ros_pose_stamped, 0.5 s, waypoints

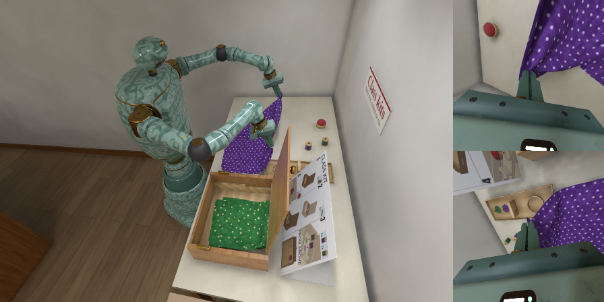R 608 -185 199, 36 -4 -93, -92 12 -36, 2. L 673 241 196, 36 -5 -93, -92 12 -36, 2. Base. Camera 575 -971 959, -16 69 -70, 99 9 -14
right_pose: {position: {x: 0.6076, y: -0.1849, z: 0.1991}, orientation: {x: -0.649, y: 0.738, z: -0.136, w: 0.126}}
right_gripper: {position: 0.0018}
left_pose: {position: {x: 0.6729, y: 0.2409, z: 0.1960}, orientation: {x: -0.649, y: 0.738, z: -0.141, w: 0.120}}
left_gripper: {position: 0.0024}
base: {forward: 0.0000, left: 0.0000, turn_left: 0.000}

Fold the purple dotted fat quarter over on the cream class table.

right_pose: {position: {x: 0.6310, y: -0.1673, z: 0.1698}, orientation: {x: -0.648, y: 0.738, z: -0.138, w: 0.129}}
right_gripper: {position: 0.0004}
left_pose: {position: {x: 0.7032, y: 0.2582, z: 0.1672}, orientation: {x: -0.650, y: 0.735, z: -0.144, w: 0.126}}
left_gripper: {position: 0.0007}
base: {forward: 0.0003, left: 0.0002, turn_left: 0.000}
